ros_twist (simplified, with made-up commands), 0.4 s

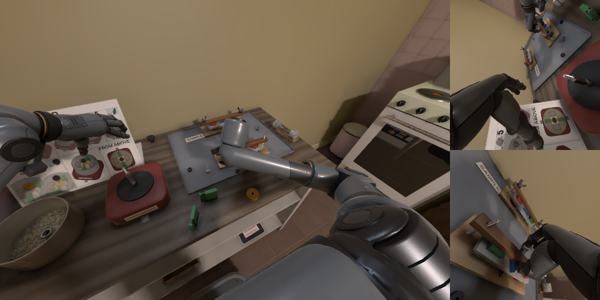R 529 -300 77, 0 -47 -88, 97 -21 11, 7, tips 17 29 123, 25 60 125, 6 45 63, -14 43 57. L 600 158 196, 51 10 -86, -31 95 -8, 96, tips 17 13 122, 29 -106 123, 6 -107 125, -18 -107 121. Base. Camera 125 -34 509, 65 -29 -70, -41 -91 0

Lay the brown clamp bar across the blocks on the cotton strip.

right_twist: {linear: {x: 0.000, y: 0.000, z: -0.001}, angular: {x: 0.00, y: 0.00, z: 0.00}}
right_gripper: {position: 0.011}
right_thumb: {thumb_x: -0.007, thumb_y: -0.037, thumb_z: 0.009}
right_index: {index_x: 0.003, index_y: 0.037, index_z: 0.011}
right_middle: {middle_x: 0.000, middle_y: 0.000, middle_z: 0.000}
right_ring: {ring_x: 0.000, ring_y: 0.000, ring_z: 0.000}
left_twist: {linear: {x: 0.000, y: 0.000, z: 0.000}, angular: {x: 0.00, y: 0.00, z: 0.00}}
left_gripper: {position: 0.096}
left_thumb: {thumb_x: 0.000, thumb_y: 0.000, thumb_z: 0.000}
left_index: {index_x: 0.000, index_y: 0.000, index_z: 0.000}
left_middle: {middle_x: 0.000, middle_y: 0.000, middle_z: 0.000}
left_ring: {ring_x: 0.000, ring_y: 0.000, ring_z: 0.000}
cmd_vel: {linear: {x: 0.000, y: 0.000}, angular: {z: 0.000}}
